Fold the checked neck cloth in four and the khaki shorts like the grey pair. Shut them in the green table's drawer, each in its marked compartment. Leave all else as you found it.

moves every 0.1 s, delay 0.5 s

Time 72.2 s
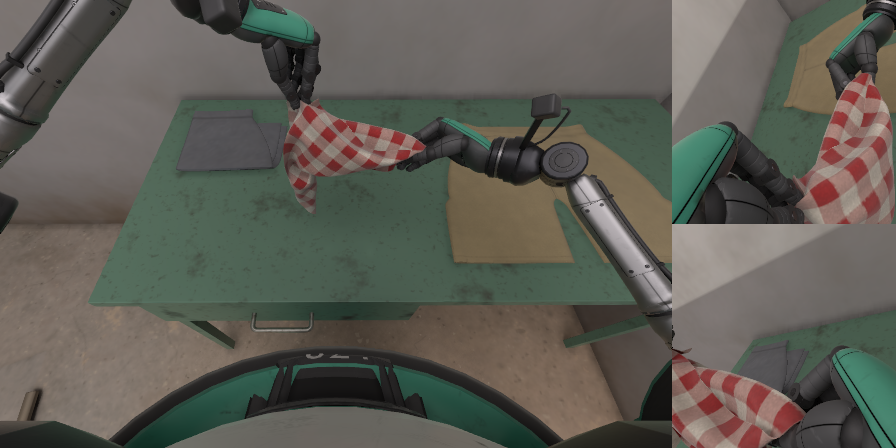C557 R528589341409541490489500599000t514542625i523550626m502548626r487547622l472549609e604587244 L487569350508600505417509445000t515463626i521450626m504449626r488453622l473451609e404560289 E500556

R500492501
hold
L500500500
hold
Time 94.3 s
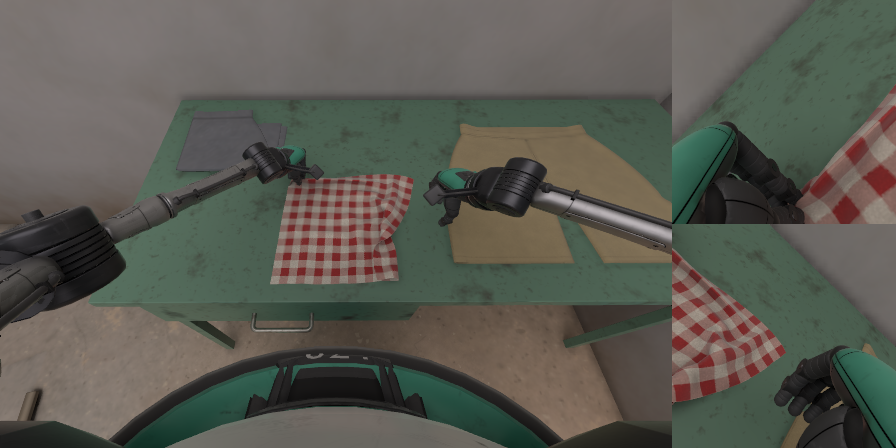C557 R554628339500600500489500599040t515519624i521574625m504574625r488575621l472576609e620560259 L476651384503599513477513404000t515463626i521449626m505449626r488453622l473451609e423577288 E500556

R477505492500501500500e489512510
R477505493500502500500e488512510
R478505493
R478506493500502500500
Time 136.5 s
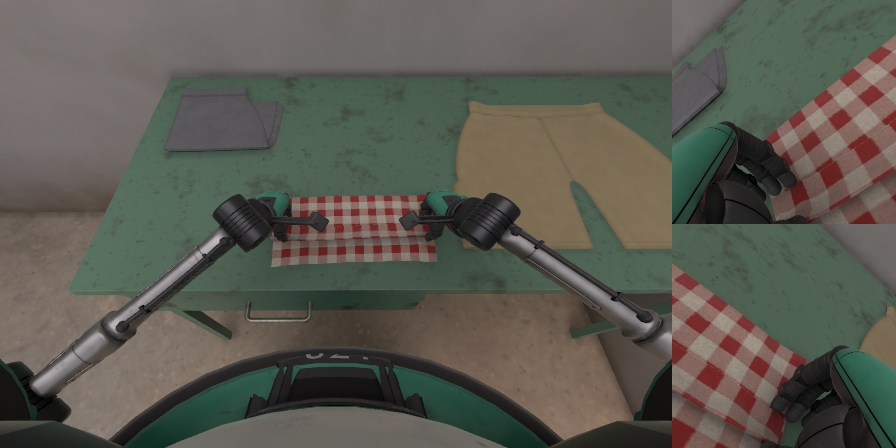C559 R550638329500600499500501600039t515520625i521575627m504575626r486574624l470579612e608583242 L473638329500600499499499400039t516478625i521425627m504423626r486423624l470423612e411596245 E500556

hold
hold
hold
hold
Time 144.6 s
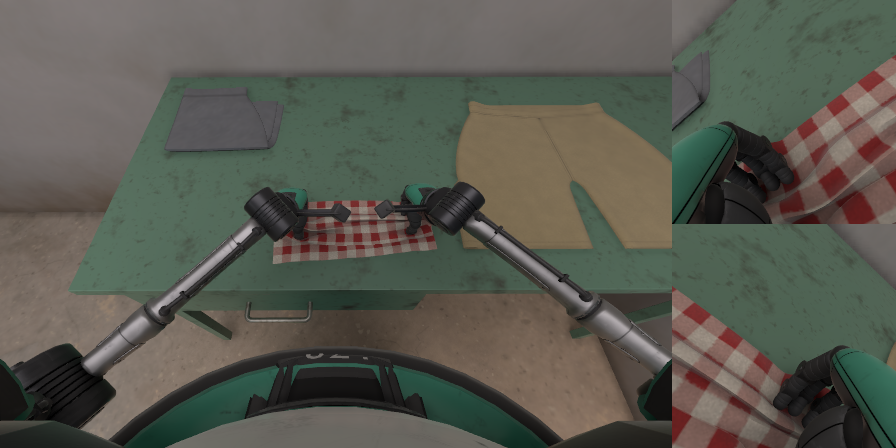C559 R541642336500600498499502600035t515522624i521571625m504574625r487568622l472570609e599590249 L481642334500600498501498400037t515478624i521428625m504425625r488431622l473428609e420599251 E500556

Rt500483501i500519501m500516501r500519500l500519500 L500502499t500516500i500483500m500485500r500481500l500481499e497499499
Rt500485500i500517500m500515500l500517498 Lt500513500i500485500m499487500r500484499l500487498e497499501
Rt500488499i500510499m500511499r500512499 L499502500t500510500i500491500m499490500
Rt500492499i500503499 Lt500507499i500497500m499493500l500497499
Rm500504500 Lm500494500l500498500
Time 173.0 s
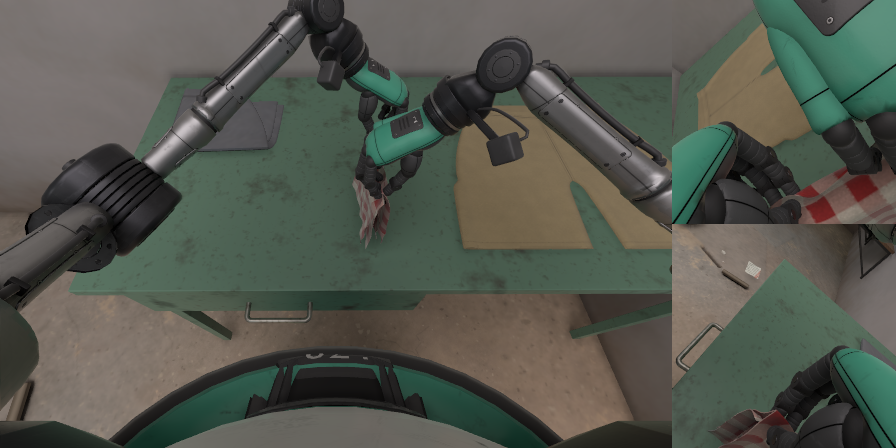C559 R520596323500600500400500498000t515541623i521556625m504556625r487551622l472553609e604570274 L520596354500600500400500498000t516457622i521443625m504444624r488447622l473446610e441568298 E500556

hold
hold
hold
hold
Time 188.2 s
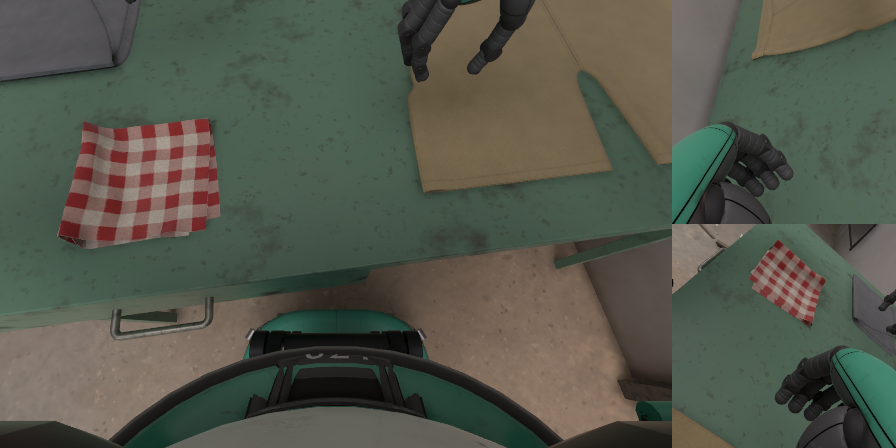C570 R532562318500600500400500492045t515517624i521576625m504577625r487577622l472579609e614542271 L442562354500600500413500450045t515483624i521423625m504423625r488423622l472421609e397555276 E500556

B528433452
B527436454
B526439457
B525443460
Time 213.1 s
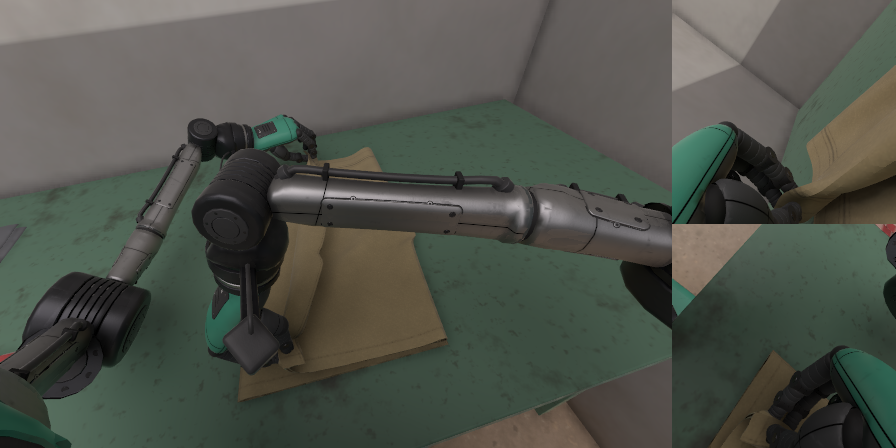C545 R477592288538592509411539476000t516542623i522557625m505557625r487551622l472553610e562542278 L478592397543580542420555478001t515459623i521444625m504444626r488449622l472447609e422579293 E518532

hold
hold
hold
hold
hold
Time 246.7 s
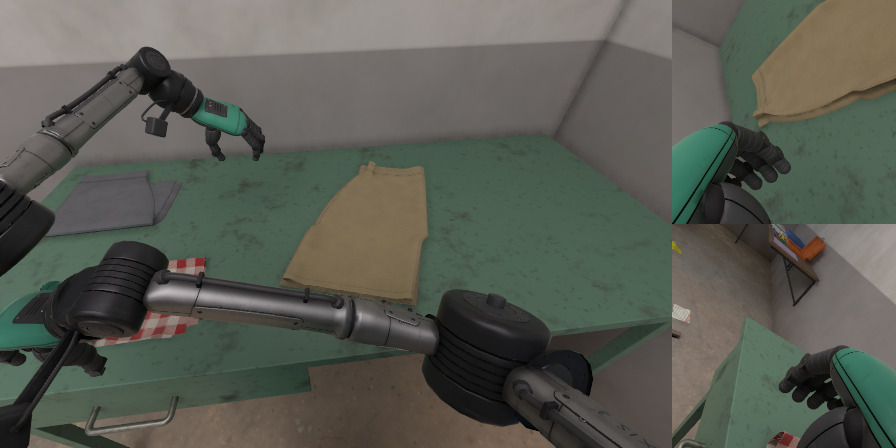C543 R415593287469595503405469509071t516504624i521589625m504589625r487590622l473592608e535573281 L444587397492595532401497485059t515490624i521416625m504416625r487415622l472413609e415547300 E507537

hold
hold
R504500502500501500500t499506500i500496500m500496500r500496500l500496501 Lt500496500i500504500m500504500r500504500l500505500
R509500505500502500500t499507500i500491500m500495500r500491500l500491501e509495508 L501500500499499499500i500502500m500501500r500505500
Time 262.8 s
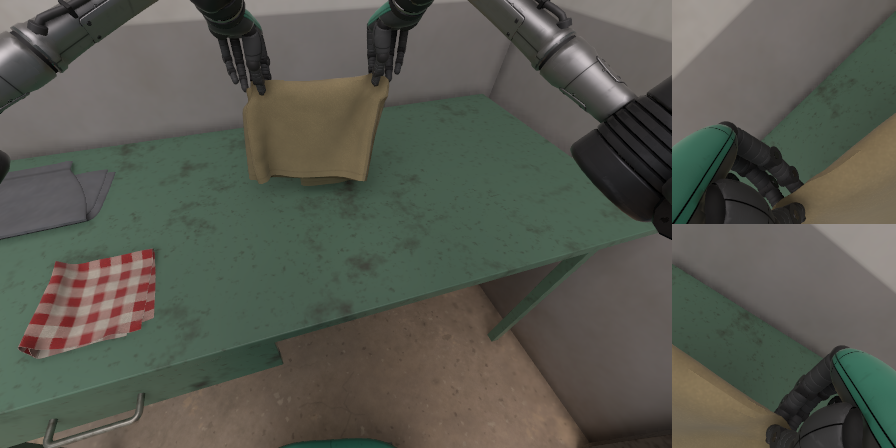C548 R520560395497600499481500598000t516542623i516558626m504554624r488549622l472550609e570538303 L466560388504600501508500400002t518461624i526444626m504444626r487452622l473449609e420534294 E497542

L499499499
hold
hold
hold
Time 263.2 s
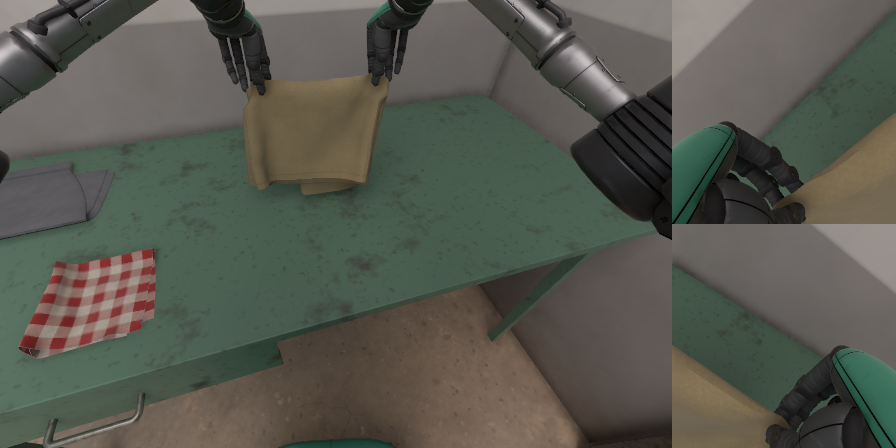C548 R520560395497600499481500598000t516542623i516558626m504554624r488549622l472550609e570538303 L466560388504600501508500400002t518461624i526444626m504444626r487452622l473449609e420534294 E497542

hold
hold
hold
hold
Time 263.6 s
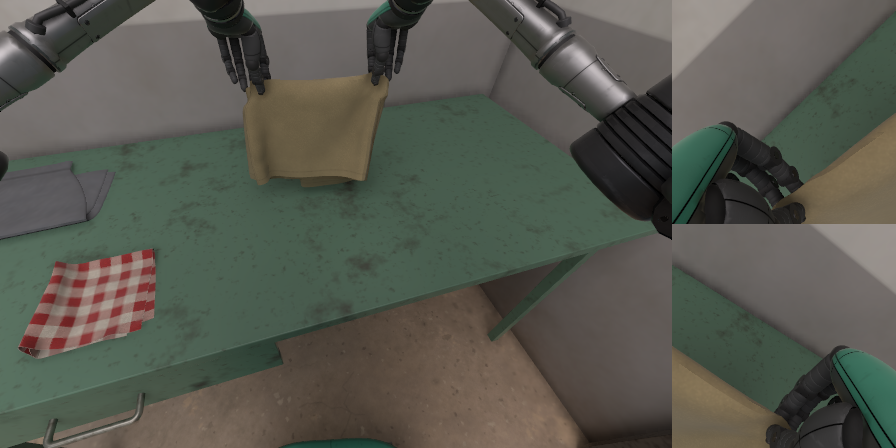C548 R520560395497600500481500598000t516542623i516558626m504554624r488549622l472550609e570537303 L465560388504600501508500400002t518461624i526444626m504444626r487452622l473449609e420534294 E497542

hold
hold
hold
hold
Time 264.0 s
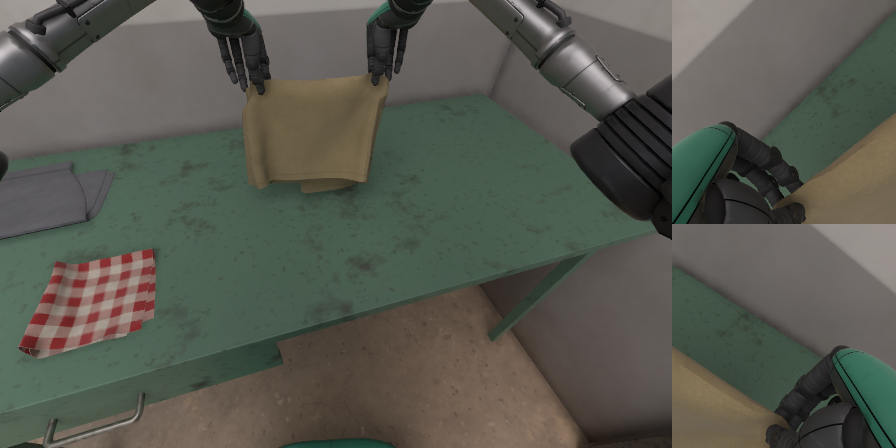C548 R520560395497600500481500598000t516542623i516558626m504554624r488549622l472550609e570537303 L465560388504600501508500400002t518461624i526444626m504444626r487452622l473449609e420534294 E497542

hold
hold
hold
hold
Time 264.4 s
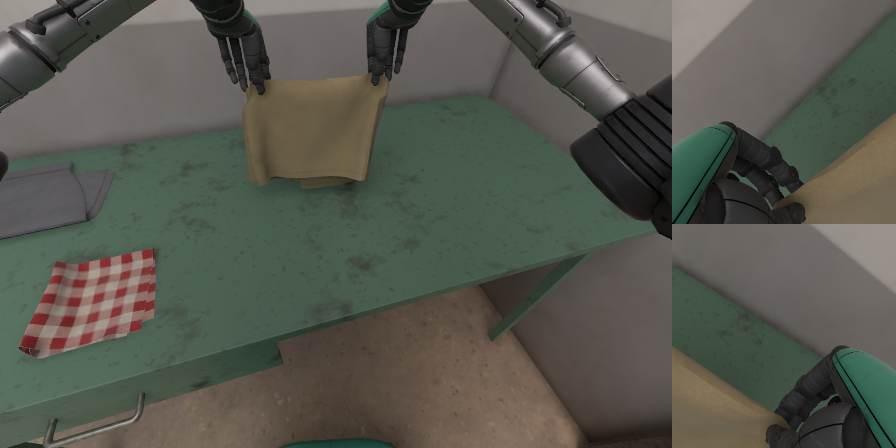C548 R520560395497600500481500598000t516542623i516558626m504554624r488549622l472550609e570537303 L465560388504600501508500400002t518461624i526444626m504444626r487452622l473449609e420534294 E497542

hold
hold
hold
hold
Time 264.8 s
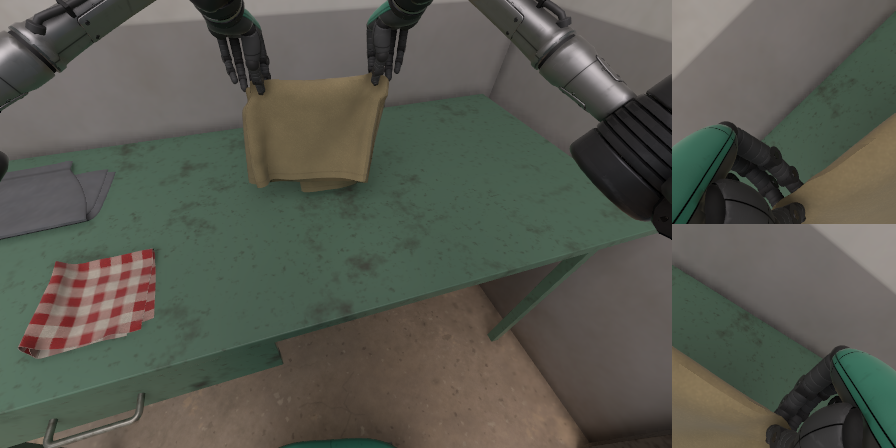C548 R520560395497600500481500598000t516542623i516558626m504554624r488549622l472550609e570537303 L465560388504600501508500400002t518461624i526444626m504444626r487452622l473449609e420534294 E497542

hold
hold
hold
hold
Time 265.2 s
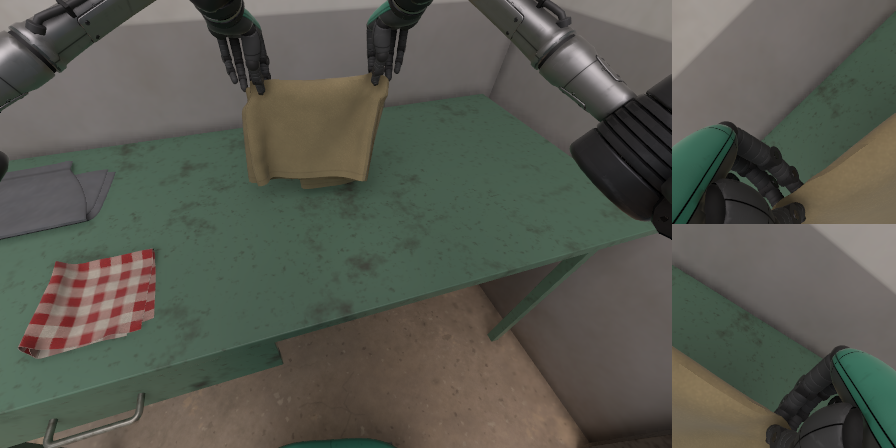C548 R520560395497600500481500598000t516542623i516558626m504554624r488549622l472550609e570537303 L465560388504600501508500400002t518461624i526444626m504444626r487452622l473449609e420534294 E497542

hold
hold
hold
hold
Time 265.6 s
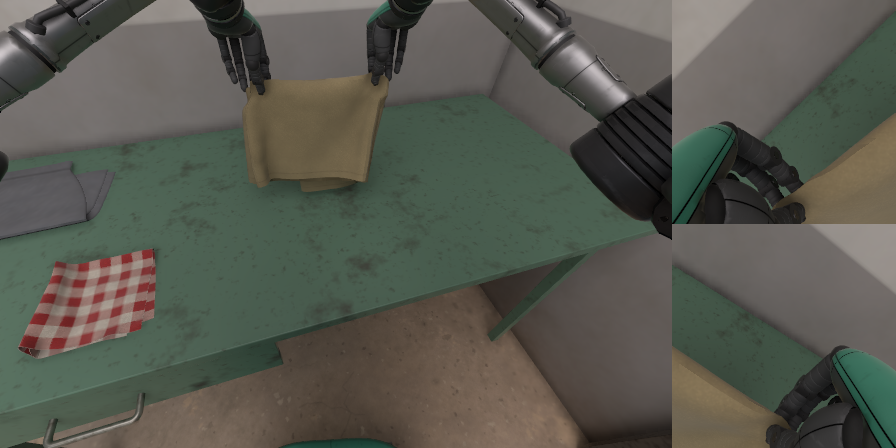C548 R520560395497600500481500598000t516542623i516558626m504554624r488549622l472550609e570537303 L465560388504600501508500400002t518461624i526444626m504444626r487452622l473449609e420534294 E497542

hold
hold
hold
hold
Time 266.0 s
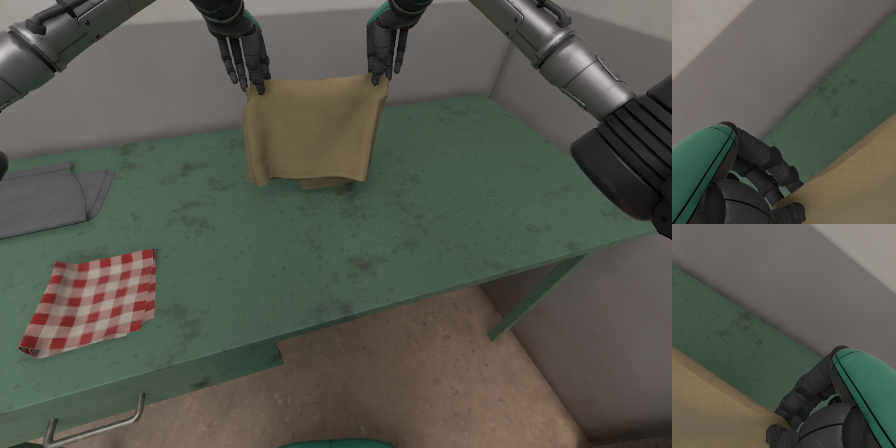C548 R520560395497600500481500598000t516542623i516558626m504554624r488549622l472550609e570537303 L465560388504600501508500400002t518461624i526444626m504444626r487452622l473449609e420534294 E497542

hold
hold
hold
hold
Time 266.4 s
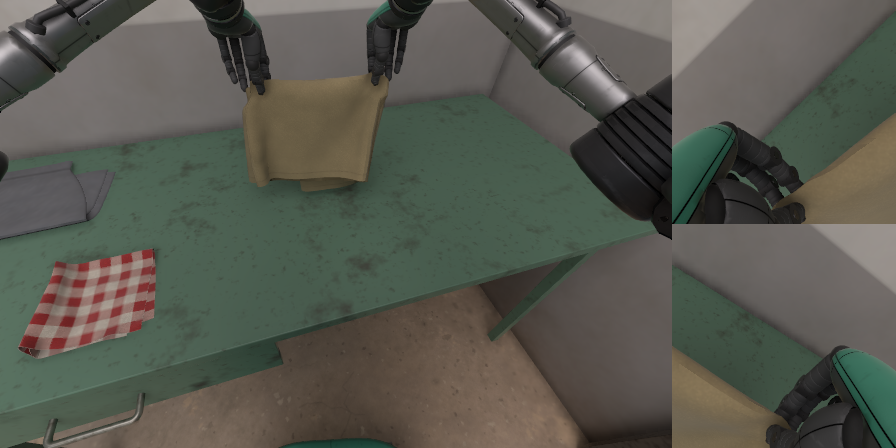C548 R520560395497600500481500598000t516542623i516558626m504554624r488549622l472550609e570537303 L465560388504600501508500400002t518461624i526444626m504444626r487452622l473449609e420534294 E497542

hold
hold
hold
hold
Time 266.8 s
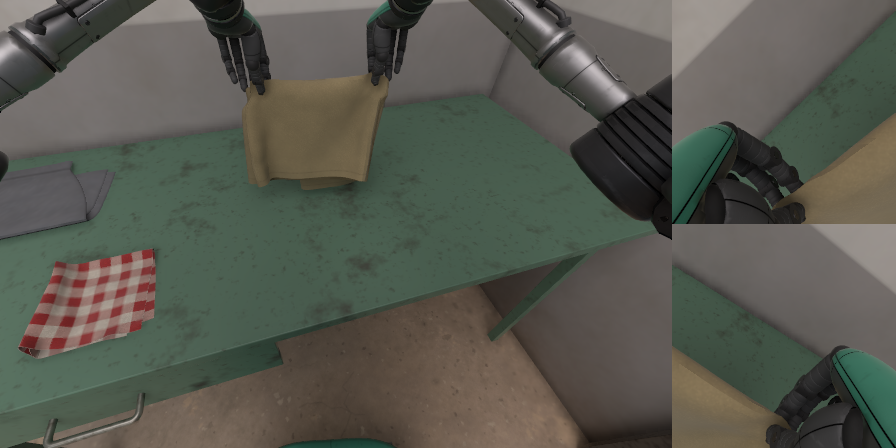C548 R520560395497600500481500598000t516542623i516558626m504554624r488549622l472550609e570537303 L465560388504600501508500400002t518461624i526444626m504444626r487452622l473449609e420534294 E497542

hold
hold
hold
hold
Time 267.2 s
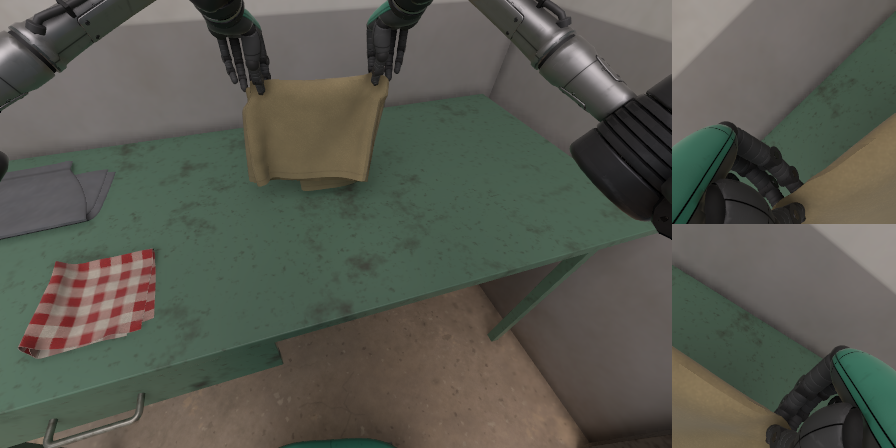C548 R520560395497600500481500598000t516542623i516558626m504554624r488549622l472550609e570537303 L465560388504600501508500400002t518461624i526444626m504444626r487452622l473449609e420534294 E497542

hold
hold
hold
hold
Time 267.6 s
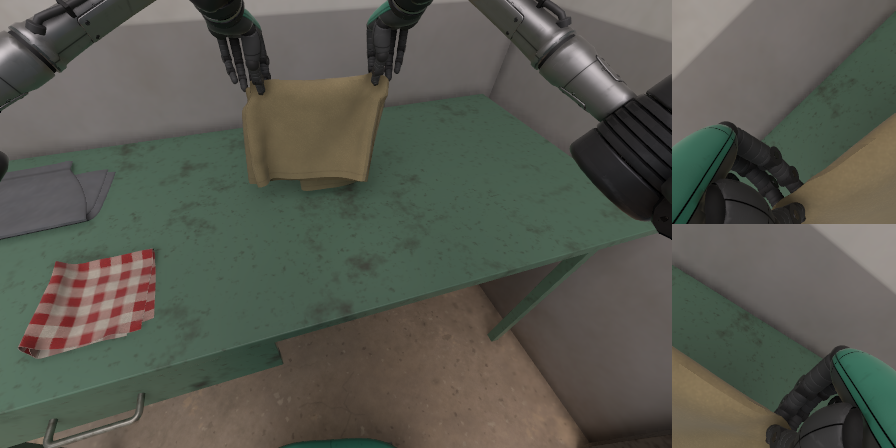C548 R520560395497600500481500598000t516542623i516558626m504554624r488549622l472550609e570537303 L465560388504600501508500400002t518461624i526444626m504444626r487452622l473449609e420534294 E497542

hold
hold
hold
hold
R500502499501499500500 L500502498501499500500
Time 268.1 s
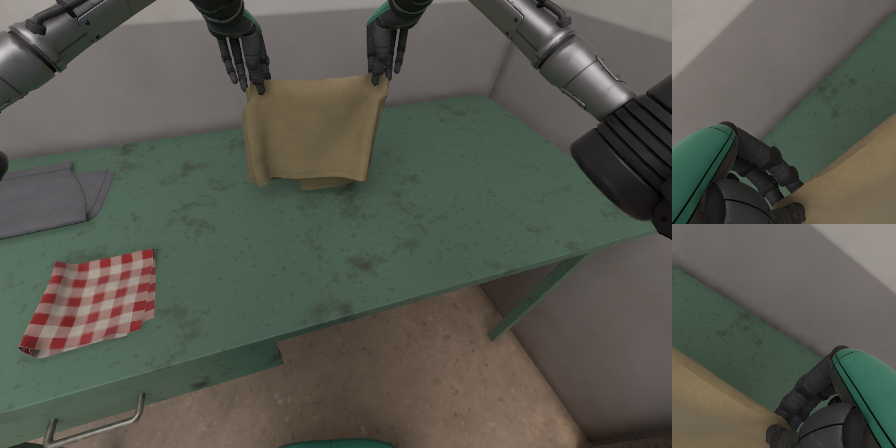C548 R520560395497600500481500598000t516542623i516558626m504554624r488549622l472550609e570537303 L465560388504600501508500400002t518461624i526444626m504444626r487452622l473449609e420534294 E497542

R500506498 L500506496501498500500
R501510497502498500500e510505498 L499510493501498500500
R501512496502498501500 L499513491502498500500
R501515493503498501500 L500516487503498500500
R502518488503499501500 L501517484504498501500l500501500
R503519482504500501500 L502518480504499501500
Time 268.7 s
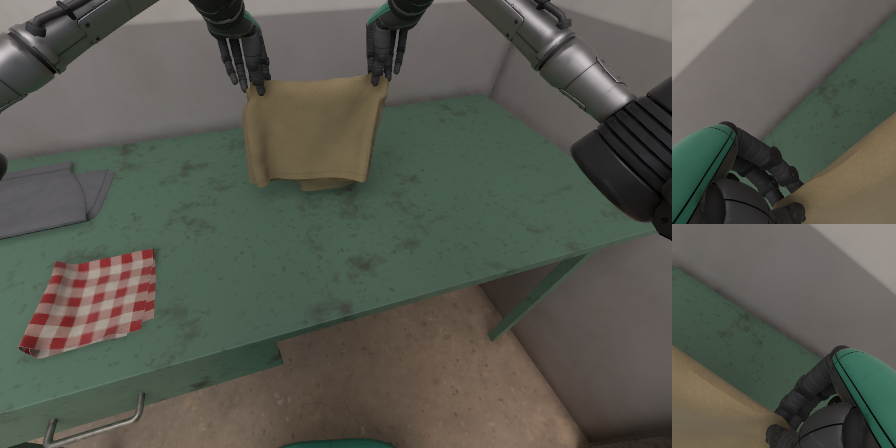C548 R520561395497600500480499598000t516542623i516558626m504554624r488549622l472550609e570538303 L465561387504600501509501400002t518461624i526444626m504444626r487452622l473449609e419535294 E497542

R505519477505500501500 L504519478504500501500e481509489
R505519474505500501500 L504520476505500500500
R505519474505500501500 L504519475505500501500
R505518474504500501500 L504518474504500501500
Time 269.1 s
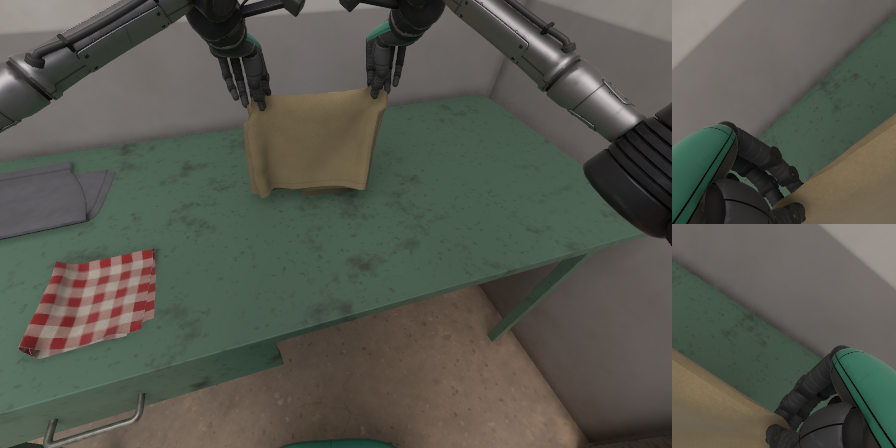C548 R520567393496600504478495597000t516542623i516558626m504554624r488549622l472550609e575541302 L465567383503600505512504401002t518461624i526444626m504444626r487452622l473449609e415538292 E497542

R505518474504500501500 L504517474504500501500
R505518475504500501500 L503518474505500500500
R505518475505500501500e522508482 L504519474505500500500
R504519476505500501500 L504519475504500500500
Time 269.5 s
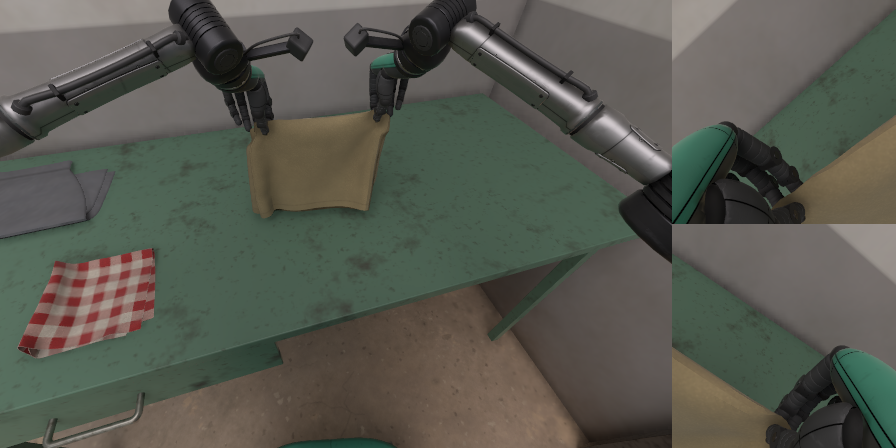C548 R521574384494599511478488597000t516542623i516558626m504554624r488549622l472550609e586549297 L467575375502599512512512401002t518461624i526444626m504444626r487452622l473450609e407542288 E497542

R504520476504500501500 L504519476504499501500
R504521477504500501500 L503521477504499501500e493508491
R505521477504500501500 L504521477505500501500e493508491
R505521477505500501500 L504521477505500501500e494508492
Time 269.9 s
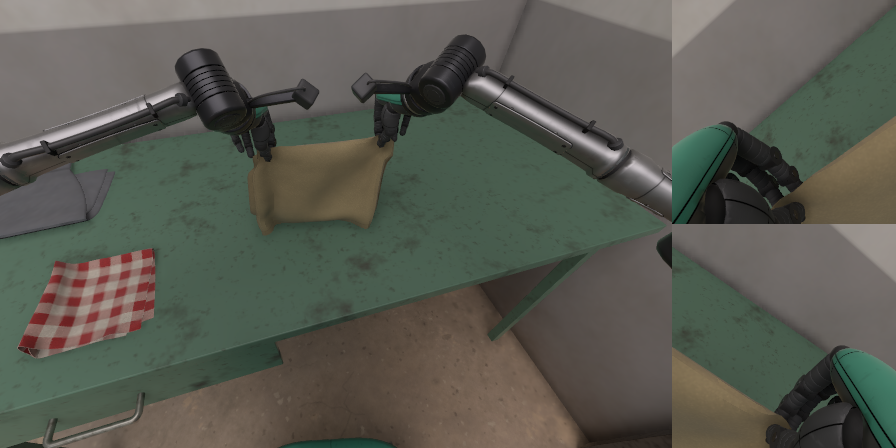C548 R523582374493598517479482596000t516542623i516558626m504554624r488549622l472550609e596555290 L469582365502598519512519403002t518460624i526444626m504444626r487452622l473450609e401547283 E497542

R504521477505500501500 L504522476504500500500e496512492
R504521477505500501500 L503521477504500500500
R504521477504500502500 L503521478505500501500
R504522478504500502500 L503521478505500501500
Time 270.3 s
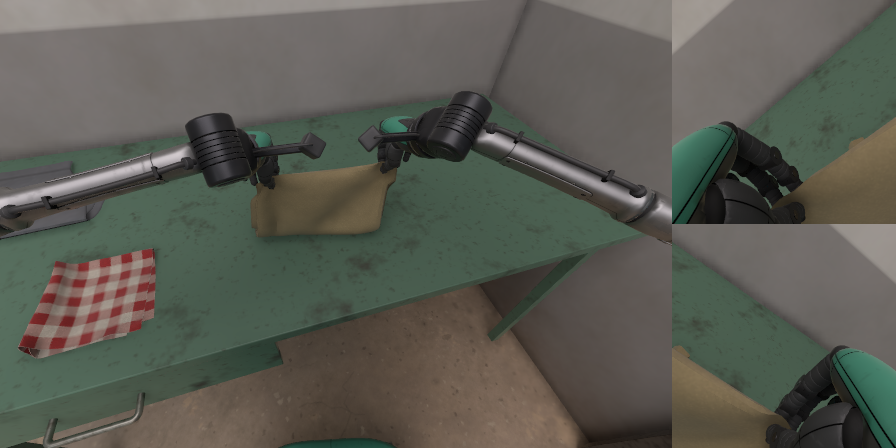C548 R525591365491597524479475594000t516542623i516558626m504554624r488549622l472550609e604559282 L470591355500597525513525404002t518460623i526444626m504444626r487452622l473450609e398552279 E497542

R504522478505501501500 L504521478505500501500
R504522478505501501500 L504522477505499501500
R504522477505500501500 L504522477505499500500
R504522477505500501500 L504521477505500500500e501512494
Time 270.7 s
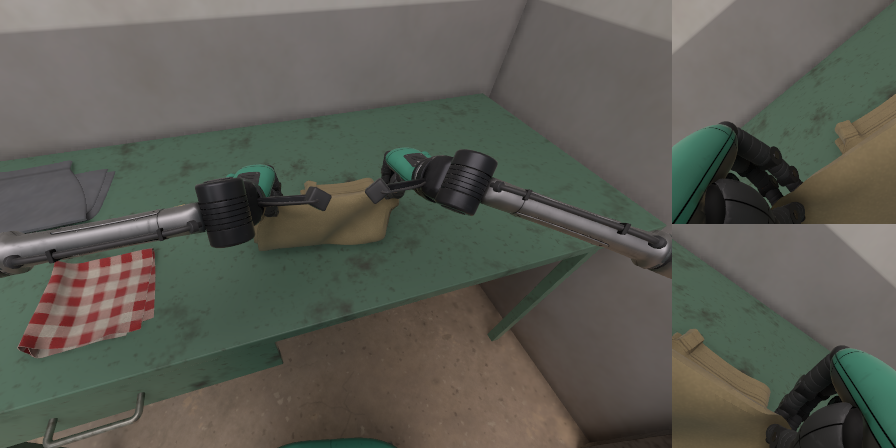C548 R526599356490595531480468592000t516542623i516558626m504554625r488549622l472550609e609562274 L472599346500595532512532406002t518460623i526444626m504444626r487452622l473450609e395556275 E497542

R504521477505500501500 L503521478506500501500e502511495
R504519479506500501500 L504519478506500501500
R504517481506500501500 L504517480506500501500
R503514483505500501500 L502514483505500501500
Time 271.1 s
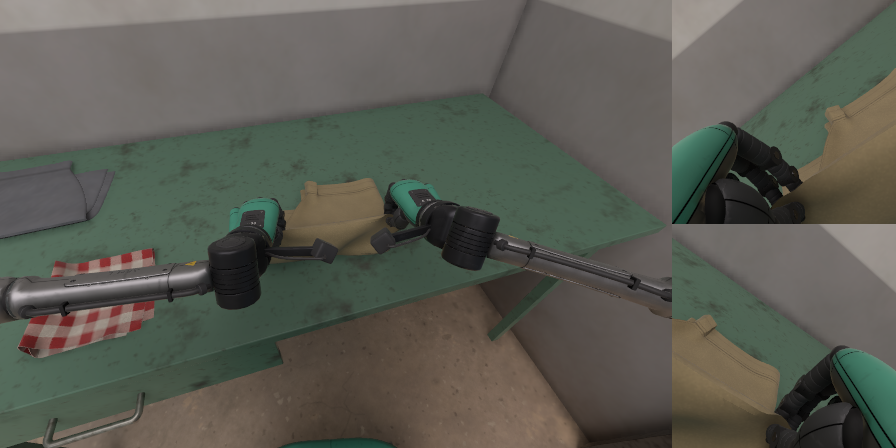C548 R528608347488592537481461590000t516542623i516558626m504554625r488549622l472550609e613565266 L473608337498592539512539409002t518460623i526444626m504443626r487452622l473450609e395562272 E497542

R503511486504500501500 L502512486504499500500
R502509489 L501508489502499500500
R501507492502500500500 L501506493502500500500
L500503496
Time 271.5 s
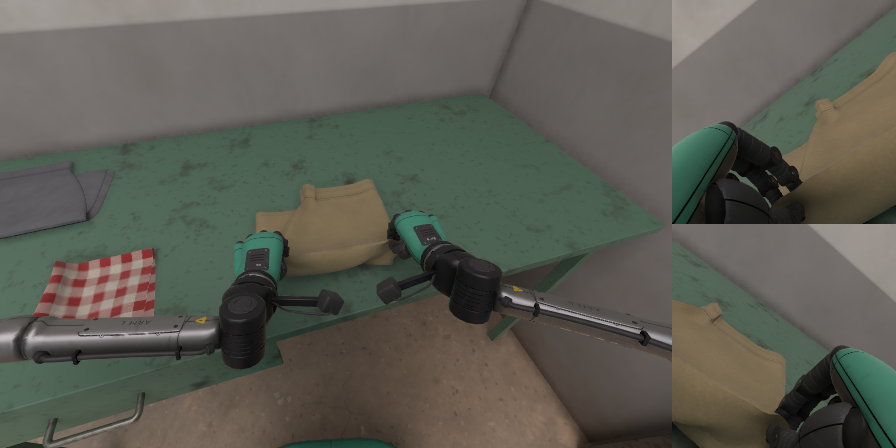C548 R530616338487589545482454587000t516542623i516558626m504554625r488549622l472550609e616568259 L475616328498589546512546412002t518460623i526444626m504443626r487452622l473450609e396567269 E497542

hold
hold
hold
hold
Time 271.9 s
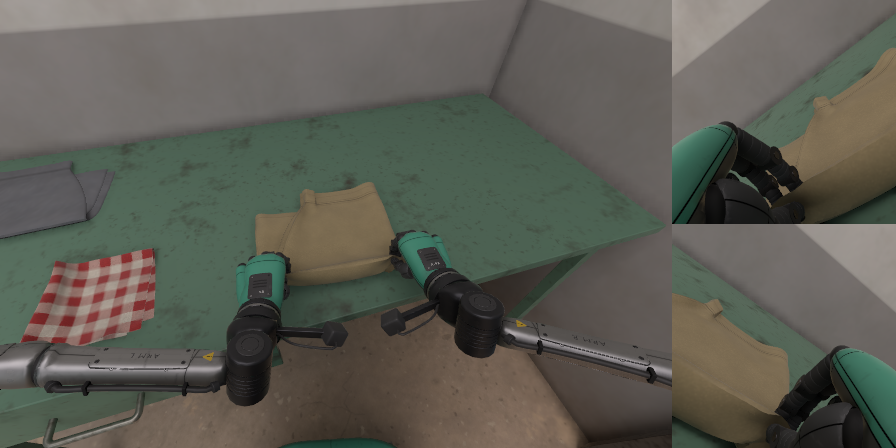C548 R530621333486586549482449584000t516542623i516558626m504554625r488549622l472550609e617569254 L476620323497586551512551415002t518460623i526444626m504443626r487452622l473450609e397572267 E497542

R501500500
L500500501
R501501500
Re500498503
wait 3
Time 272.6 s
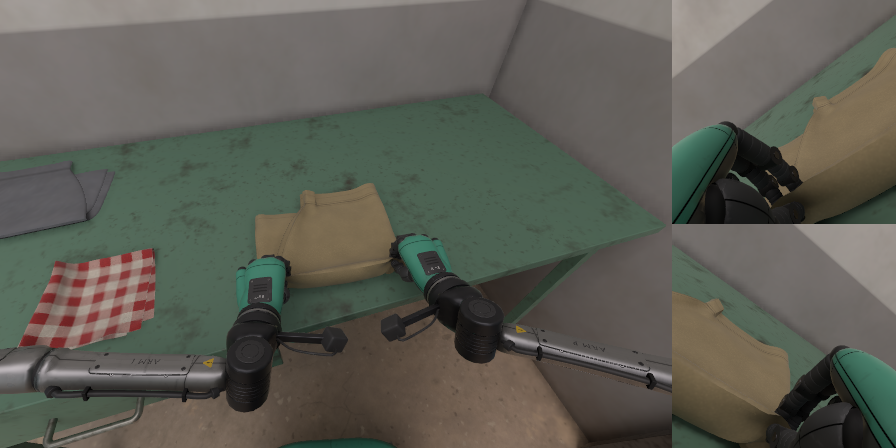C548 R531621332486586550482448584000t516542623i516558626m504554625r488549622l472550609e617569253 L476621323497586551512551415002t518460623i526444626m504443626r487452622l473450609e397572267 E497542

hold
hold
hold
hold
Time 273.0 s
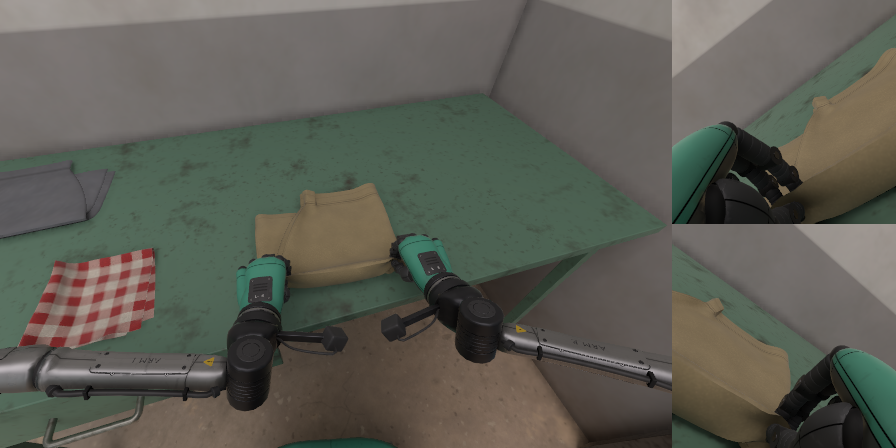C548 R531621332486586550482448584000t516542623i516558626m504554625r488549622l472550609e617569254 L476621323497586551512551415002t518460623i526444626m504443626r487452622l473450609e397572267 E497542

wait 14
R500499499499500500500t502524488i503480492m500493497r500501500l500501500 L500499499499500500500t501473488i494518493m501510495r500499500l499499500
R501499499498500500500t501511495i504490496m500501499r499508501l498508501 L500499498498500500500t499487494i495509496m501502497r500492501l498492501
R501498498498500500500t499489501i505507499m500514501r500516501l499519501 L500498497498500500500t498508500i496493499m500489499r500484501l498481501
R501498498498500500500t498477502i503514500m500519502r500526501l500523500 L500498497498500500500t498520501i498485499m500484499r499477500l500479501
Rt497475502i502517500m500516501r500519500 Lt498522501i498482499m500486499r500482500l501486500
R499499499499500500500t499485501r500510499l501509499 Lm500491500r501490499l501492499
Rt500496500i501504500m500502499 Lt500505500i499496500m500497500r501496499l501495499
hold
Ri500499500
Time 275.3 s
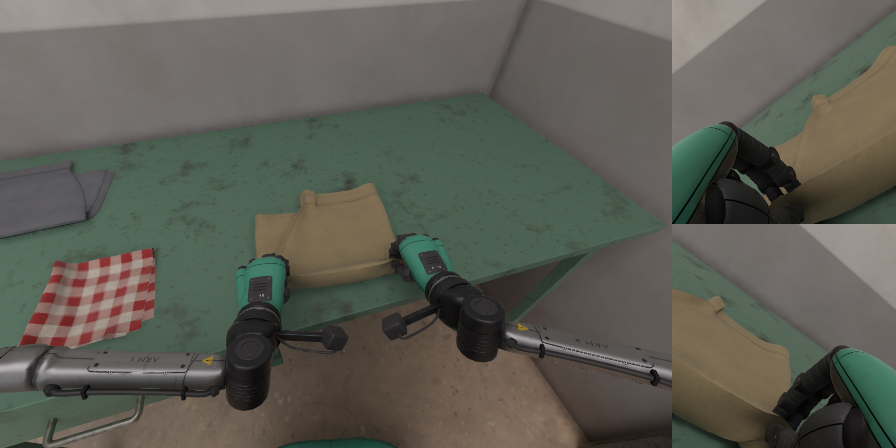C548 R531621332486587548482450585003t517541623i519559626m504559625r487557622l471559610e618568254 L476621322497587550512550414005t516461623i523442626m504440626r487444623l471441610e397572267 E497542

Ll500499500
hold
hold
R501492498t500495500i500505500m500505500r500504500l501505500 L501492498t500505500i500495500m500495500r500495500l500495500
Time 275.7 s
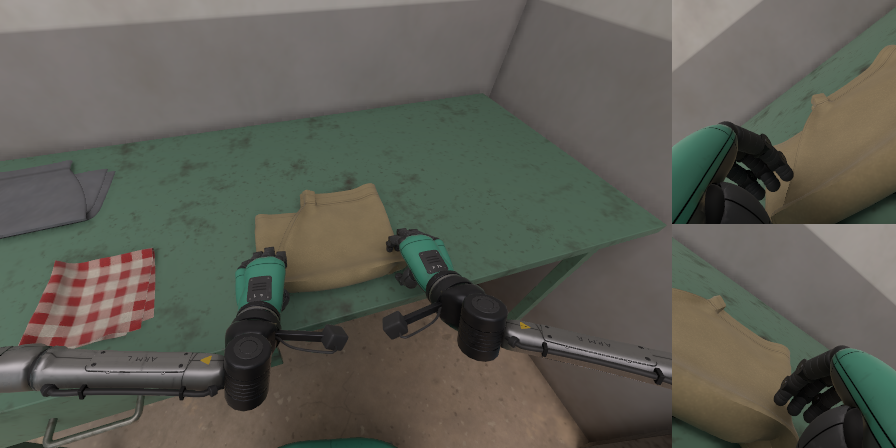C548 R531621331486587547482452586041t515518625i521575626m504574626r487575622l472576610e618568254 L476621322497587549512549414042t515482624i521425625m504425625r488426622l472425609e397572267 E497542

R501483496r500505500 L501483496e498493503
R502473494 L501472494e497490504
R502468493 L501467493t500501500e497490504
R501471494499501499500 L500472494501500501500
R501476498497502499500 L498481497502501501500
R504482501495503499500 L492488499504501501500
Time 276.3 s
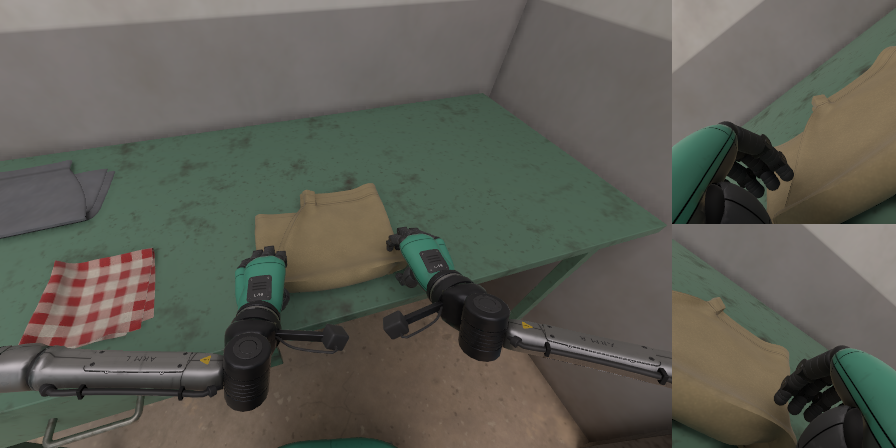C548 R531619331486587547482451586045t515517625i521577626m504577625r487577622l472580610e618567254 L476619321497587549512549413046t515483624i521423625m504423625r488423622l472421609e397572267 E497542

R507484503495504498500 L485492499505501501500
R511487504495504498500 L478494498505502501500
R514488506494504498500 L471495499505502501500
R518489509494504498500 L464495500506501501500
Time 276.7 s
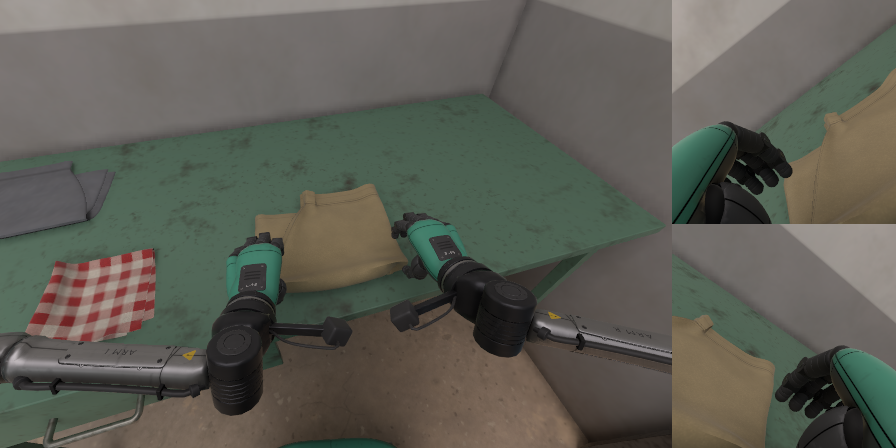C548 R532607329487588546482452586049t515515625i521579626m504579625r487580622l473582610e621562253 L476607319497587550512550414050t515486624i521421625m504420625r488421621l472419609e396568269 E497542

R521490511494504499500 L458497502506501501500e471473463
R524492513495504499500 L452499503506501501500e472469456
R526493515495504498500 L447498504505502501500e475465448
R526495516495504498500 L445497503505502501500
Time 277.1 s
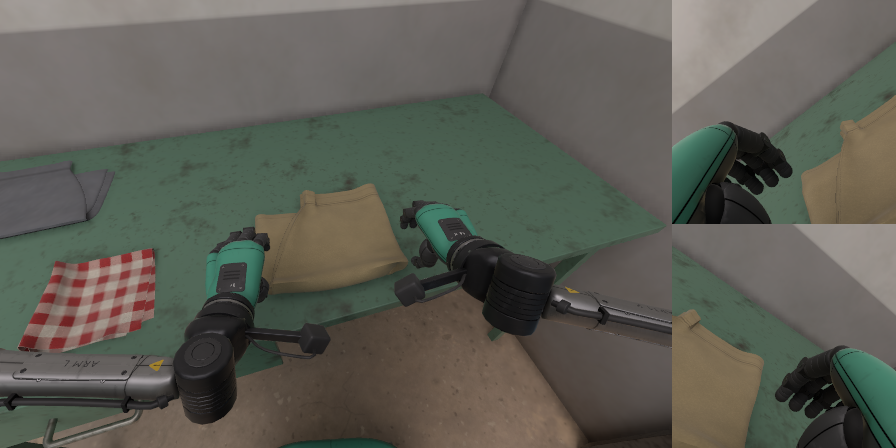C548 R535601330491591540486459590049t515515625i521579626m504579625r487580622l473582610e622558254 L469604318497583555509555417050t515486624i521421625m504420625r488421621l472419609e390565264 E497542

R526496517495504498500 L445498504505501501500
R522498514496503499500 L455500504
R515499511497502499500 L468500504502500501500
R508500506 L483499503
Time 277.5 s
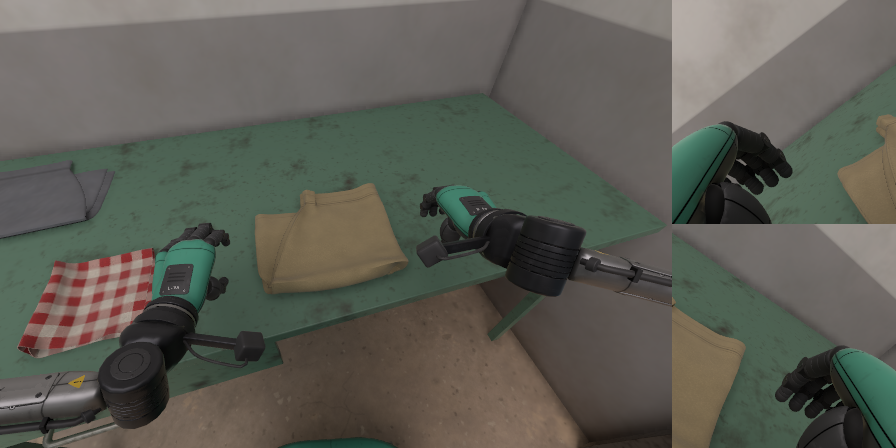C548 R543598333494594533490466594049t515515625i521579626m504579625r487580622l473582610e624552253 L454603320497579561507561421050t515486624i521421625m504420625r488421621l472419609e379554248 E497542

R503500502500501500500 L494499501501500500500
L499500500
L500500500
hold
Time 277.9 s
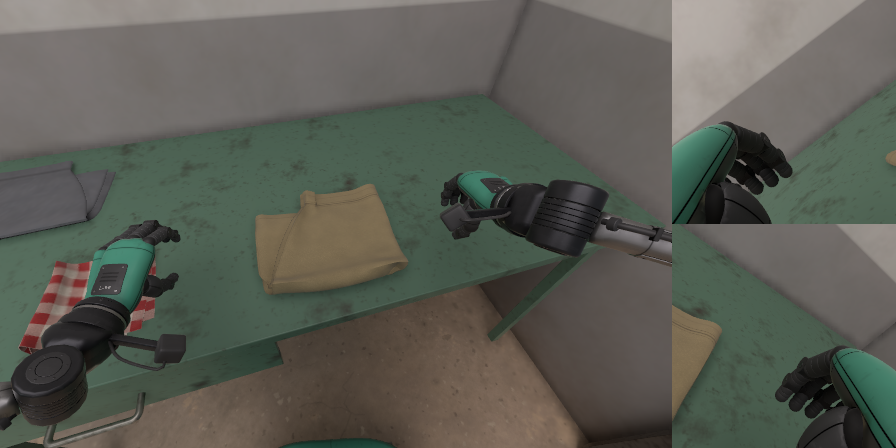C548 R554597340498596526494474596049t515515625i521579626m504579625r487580622l473582610e625549253 L431602321497575566504566425050t515486624i521421625m504420625r488421621l472419609e373542229 E497542

hold
hold
L501499501
hold
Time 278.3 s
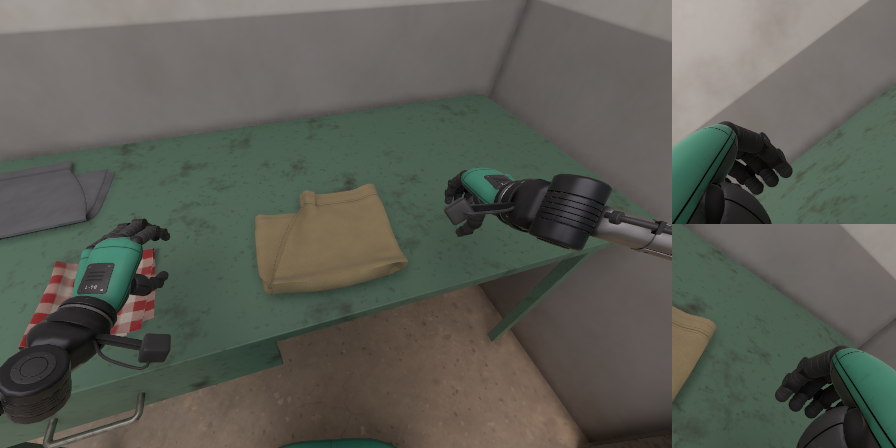C548 R555597341499597526495474596049t515515625i521579626m504579625r487580622l473582610e625548252 L428602322497574567504567426050t515486624i521421625m504420625r488421621l472419609e372540226 E497542

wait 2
B497500501
B489501505
B478502510
B465504515
B454504519
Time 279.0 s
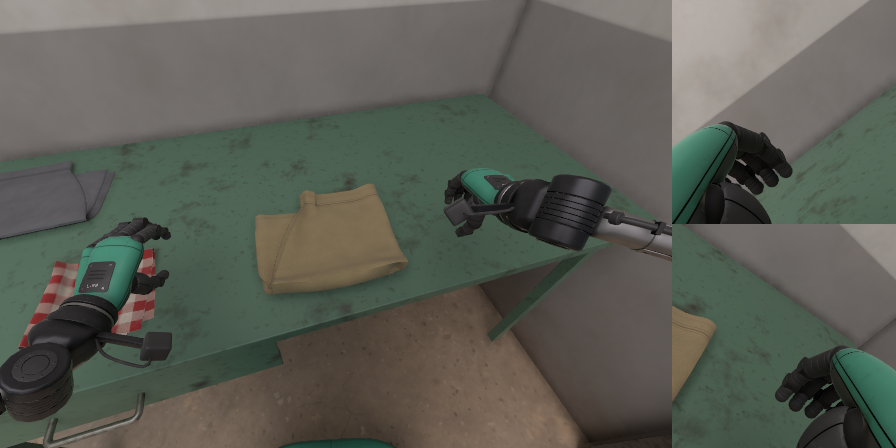C548 R555597341499597526495474596049t515515625i521579626m504579625r487580622l473582610e625548252 L429602322497574567504567426050t515486624i521421625m504420625r488421621l472419609e373540226 E497542

B445505523
B439505526
B434505529
L500500499 B432505530
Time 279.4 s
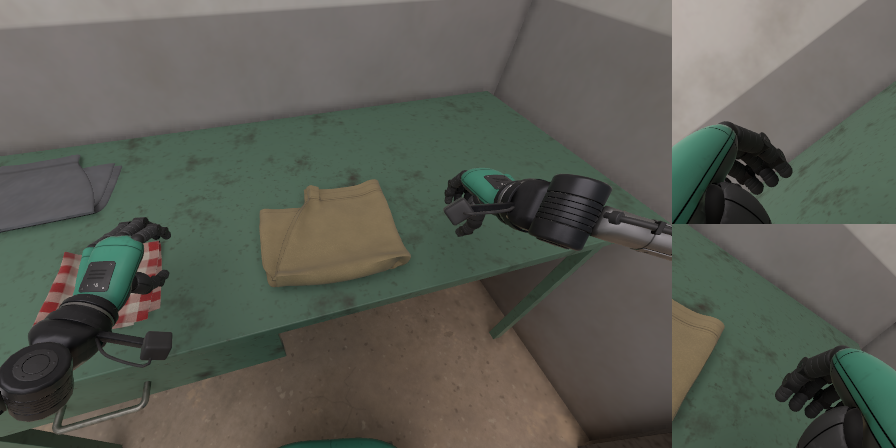C549 R555598340499597525495475597049t515515625i521579626m504579625r487580622l473582610e625548251 L429602322497575566504566425050t515486624i521421625m504420625r488421621l472419609e372540225 E497542

B432505530
B434505528
R500500501 B438505527
B445505524
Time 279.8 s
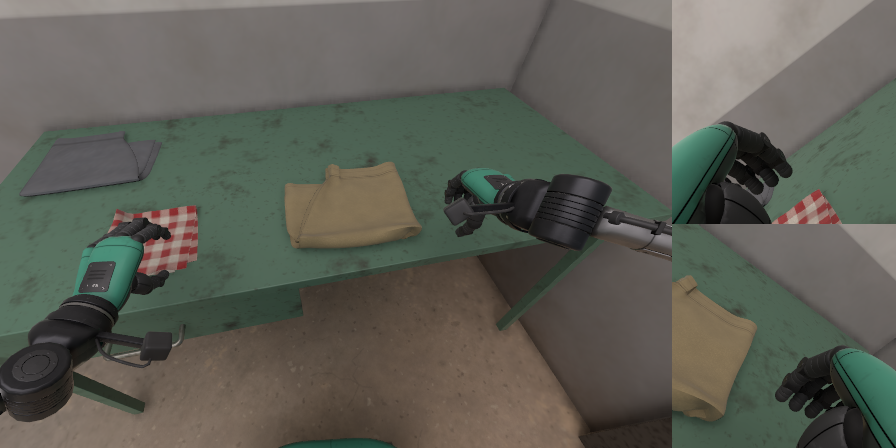C548 R555597341499597526495474596049t515515625i521579626m504579625r487580622l473582610e626548254 L429602322497574567504567426050t515486624i521421625m504420625r488421621l472419609e373540231 E497542

B453504520
B464503515
B475502511
B488501506
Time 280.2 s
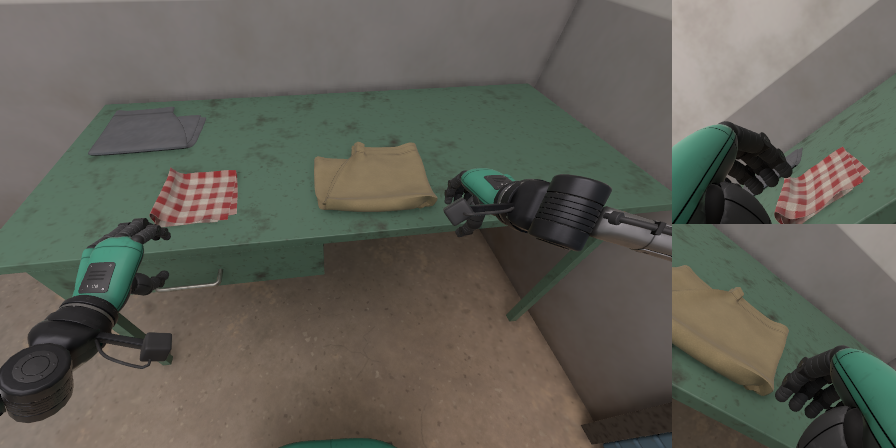C548 R555597341499597526495474596049t515515625i521579626m504579625r487580622l473582610e626548255 L429602322497574567504567426050t515486624i521421625m504420625r488421621l472419609e373540231 E497542

hold
hold
hold
hold
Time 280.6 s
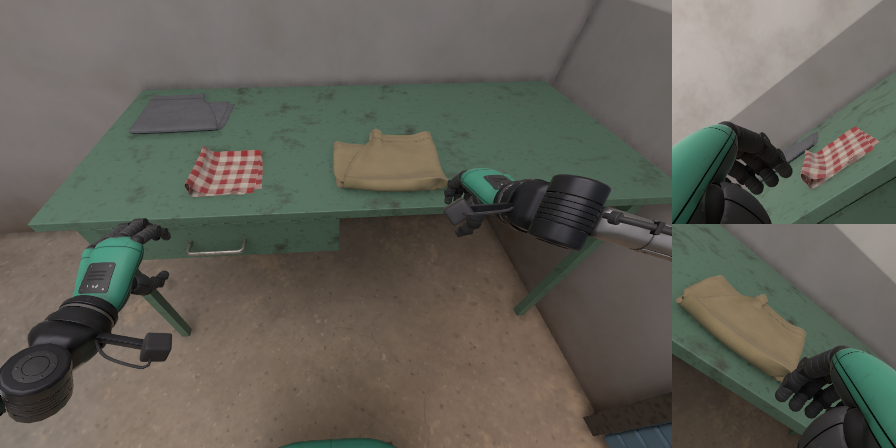C548 R555597342499596526495474596049t515515625i521579626m504579625r487580622l473582610e626549255 L429602322497574567504567426050t515486624i521421625m504420625r488421621l472419609e373540229 E497542

hold
Lt501500500i500498500
Lt521489500i501485499m500493502r500498500
Lt546467491i502465493m500477503r499485501l498494499
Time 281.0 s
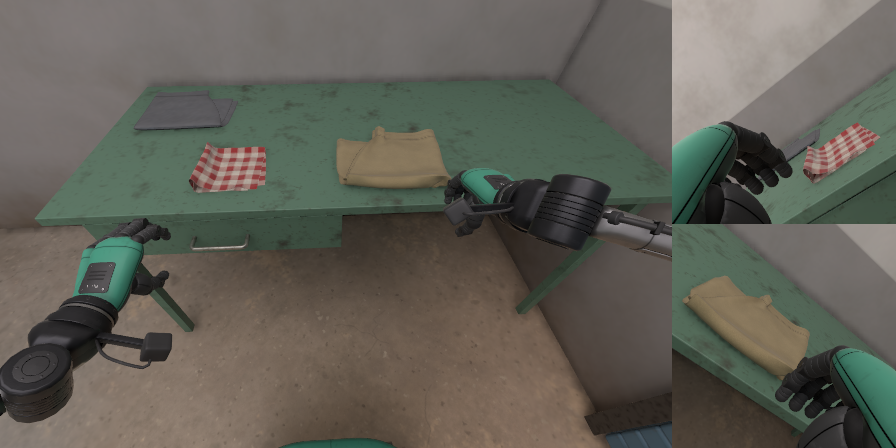C548 R555597341499597526495474596049t515515625i521579626m504579625r487580622l473582610e625548252 L429602322497575567504567426050t515486624i521421625m504420625r488421621l472419609e372540226 E497542

Lt551446474i504448480m500447492r497465496l495485496
Lt529434459i504455475m500444482r496448484l491469485
Lt494439457i503478484m500459480r496458481l491472484
Lt486465474i501492493m501479484l493477482
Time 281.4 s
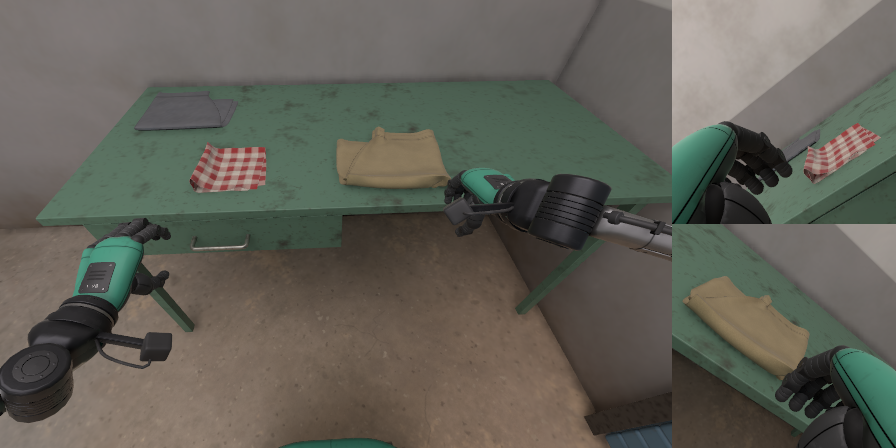C548 R555597341499597526495474596049t515515625i521579626m504579625r487580622l473582610e625549253 L429602322497574567504567426051t516485624i521419625m504420625r488420621l472419609e373540227 E497542

Lt487487492i501496496m501496496r499489490l498492493
Lt495498500i500508505m500505503r500496496l499497497
Lt501502502i498533513m500527513r501511507l501506504
Lt504505503i497550507m500548510r503537514l503522510
